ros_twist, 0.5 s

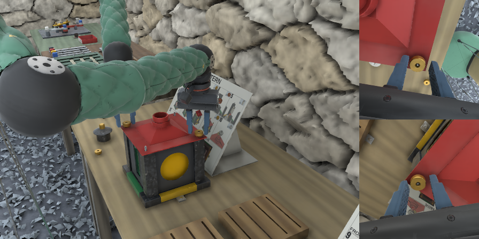R 690 -448 199, 0 1 -100, -77 64 1, 36. L 523 -279 198, 0 0 -100, -100 5 0, 36. Camera 250 -1220 660, 40 81 -43, 89 -46 -4

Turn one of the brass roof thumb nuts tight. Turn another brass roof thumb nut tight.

right_twist: {linear: {x: 0.002, y: 0.001, z: -0.001}, angular: {x: 0.00, y: 0.00, z: 1.24}}
right_gripper: {position: 0.036}
left_twist: {linear: {x: 0.002, y: -0.001, z: -0.001}, angular: {x: 0.00, y: 0.00, z: 1.25}}
left_gripper: {position: 0.036}
